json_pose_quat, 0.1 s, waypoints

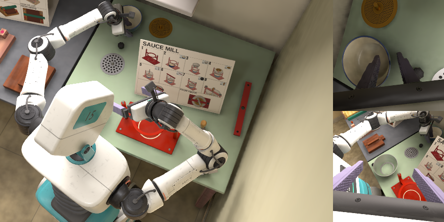R 305 -4 396, 7 74 -67, 89 -35 -30, 128. L 673 319 42, 37 -7 -93, -70 -68 -23, 44. Base. Camera -47 -405 1651, 29 20 -94, 61 -79 2
{"right": {"position": [0.305, -0.004, 0.396], "rotation": [0.331, -0.787, -0.464, -0.237], "gripper": 0.128}, "left": {"position": [0.673, 0.319, 0.042], "rotation": [0.043, -0.897, 0.397, -0.188], "gripper": 0.044}, "base": [0.000, 0.000, 0.000]}

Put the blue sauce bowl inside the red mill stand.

{"left": {"position": [0.673, 0.320, 0.043], "rotation": [0.039, -0.899, 0.394, -0.187], "gripper": 0.004}, "base": [0.000, 0.000, -0.001]}
